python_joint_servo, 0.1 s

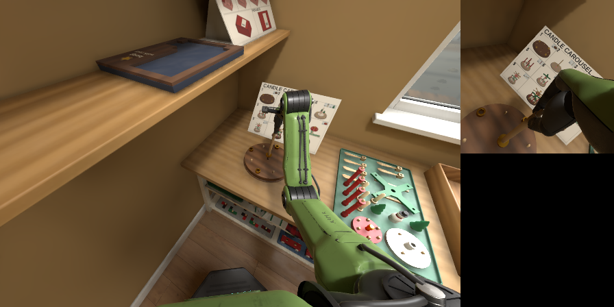R joints 44 11 99 -103 13, 633 -253 229, 6 -1 -100, 95 -31 6, 1, tips 15 36 125, 16 59 126, 7 45 64, -10 43 57. Torso joints 668. Base. Camera 129 -8 642, 68 -6 -73, -9 -100 0
arm.servo_j([0.761, 0.196, 1.727, -1.800, 0.230])
arm.gripper.move(0.001)
arm.move_thumb(0.015, 0.036, 0.125)
arm.move_index(0.016, 0.059, 0.126)
arm.move_middle(0.007, 0.045, 0.064)
arm.move_ring(-0.010, 0.043, 0.057)
torso.move(0.668)
base.move(0.000, 0.000, 0.000)

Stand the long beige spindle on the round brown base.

arm.servo_j([0.756, 0.195, 1.726, -1.793, 0.219])
arm.gripper.move(0.000)
arm.move_thumb(0.016, 0.045, 0.122)
arm.move_index(0.017, 0.051, 0.123)
